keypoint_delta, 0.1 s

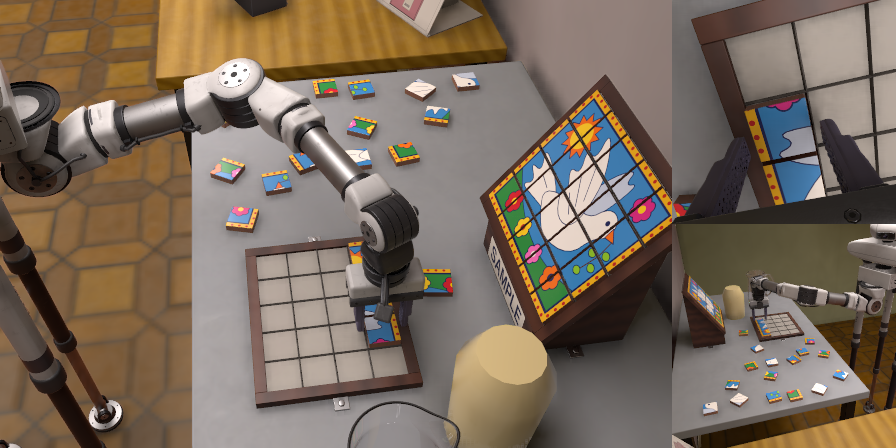R 68 915 647, 0 100 -1, -99 0 -14, 59. Base. Camera 960, 0 73 68, 100 1 0

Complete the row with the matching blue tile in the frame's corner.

R478487523501501498501501503 B500500500
